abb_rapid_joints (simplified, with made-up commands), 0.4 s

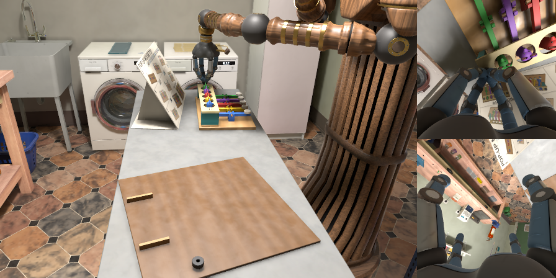R joints -51 115 59 88 -90 -96 -133, 773 -206 614, 57 3 -82, -1 100 3, 195, tips 0 -110 179, 109 0 179, 0 109 179, -109 0 179. L joints -36 91 -94 48 93 -87 4, 504 -464 125, 0 0 -100, -17 99 0, 5, tips 0 13 179, 11 0 178, -1 -11 179, -12 1 178. Torso joints 309. Base. Camera 898 1077 611, -23 -85 -46, -97 25 3
T_ROB_R: MoveAbsJ [-50.7,115.2,59.2,88.4,-89.7,-95.6,-133.3], v10, fine, tool0;
T_ROB_R: g_MoveTo 195.4;
T_ROB_R: Set_thumb [0.0,-109.6,178.9];
T_ROB_R: Set_index [109.4,0.0,179.0];
T_ROB_R: Set_middle [0.0,109.4,179.0];
T_ROB_R: Set_ring [-109.5,0.0,179.0];
T_ROB_L: MoveAbsJ [-36.1,90.6,-94.1,48.5,92.8,-87.0,4.1], v10, fine, tool0;
T_ROB_L: g_MoveTo 4.9;
T_ROB_L: Set_thumb [0.0,13.3,179.0];
T_ROB_L: Set_index [11.3,0.3,178.4];
T_ROB_L: Set_middle [-0.5,-11.2,178.5];
T_ROB_L: Set_ring [-11.9,0.9,178.4];
Set_torso [308.5];
Set_base [0.0,0.0,0.0];

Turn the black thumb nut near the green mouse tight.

T_ROB_R: MoveAbsJ [-50.5,115.5,59.2,88.0,-89.8,-95.7,-133.1], v20, fine, tool0;
T_ROB_R: Set_ring [-109.4,0.0,179.0];
T_ROB_L: MoveAbsJ [-36.2,90.5,-94.2,48.3,92.7,-87.2,-40.9], v20, fine, tool0;
T_ROB_L: g_MoveTo 3.8;
T_ROB_L: Set_thumb [0.0,11.7,178.5];
T_ROB_L: Set_index [11.9,0.1,179.4];
T_ROB_L: Set_middle [0.1,-11.9,179.5];
T_ROB_L: Set_ring [-12.3,0.3,178.5];
Set_torso [305.2];
Set_base [0.0,-0.2,0.0];
